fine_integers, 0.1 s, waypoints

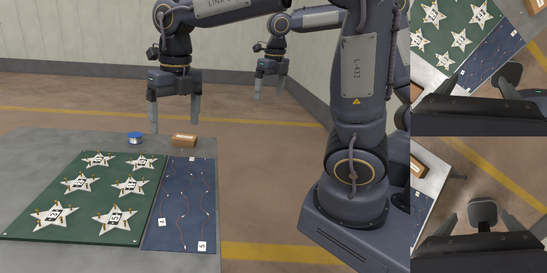R 445 21 1045, 0 0 -100, -1 -100 0, 100. L 359 451 1052, 0 0 -100, -1 -100 0, 95. Camera -129 753 1277, 71 -57 -41, -61 -79 5
44460,2069,104537,31387,-216,-51,10044,35865,45129,105210,31379,-228,-57,9491

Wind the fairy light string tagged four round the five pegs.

44423,2357,103737,31423,-1037,29,8144,39033,42702,104210,31406,6,-15,8091
